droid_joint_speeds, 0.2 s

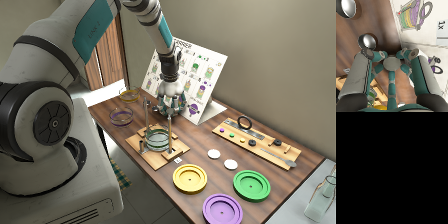R joints -41 57 83 0 39 101, 514 404 793, 0 0 -100, 51 -86 0, 46, tips 0 -31 147, 30 -10 147, 18 24 147, -18 24 147, -29 -10 147. Torso joints 708. Base. Camera 132 -368 1384, 35 74 -57, 89 -45 -3

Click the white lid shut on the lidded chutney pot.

[-0.01, -0.08, 0.05, 0.00, 0.03, 0.01, 0.70, 0.000, 0.000, 0.000, 0.000, 0.000, 0.000, 0.000, 0.000, 0.000, 0.000, 0.000, 0.000, 0.000, 0.000, 0.000, 0.000, 0.000, 0.000, 0.00]
